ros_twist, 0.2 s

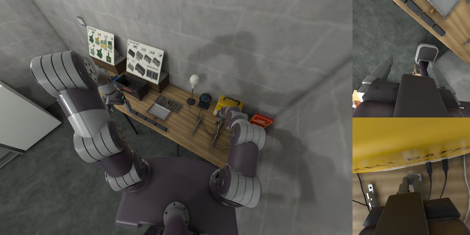R 613 -316 59, 35 -14 -93, -37 -93 0, 17. L 392 378 373, 0 0 -100, 0 -100 0, 94. Base. Camera 13 8 932, 54 6 -84, 11 -99 0

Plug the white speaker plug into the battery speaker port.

right_twist: {linear: {x: 0.041, y: -0.014, z: 0.005}, angular: {x: -0.04, y: 0.00, z: 0.04}}
right_gripper: {position: 0.000}
left_twist: {linear: {x: 0.000, y: 0.000, z: 0.000}, angular: {x: 0.00, y: 0.00, z: 0.00}}
left_gripper: {position: 0.094}
cmd_vel: {linear: {x: 0.000, y: 0.000}, angular: {z: 0.00}}
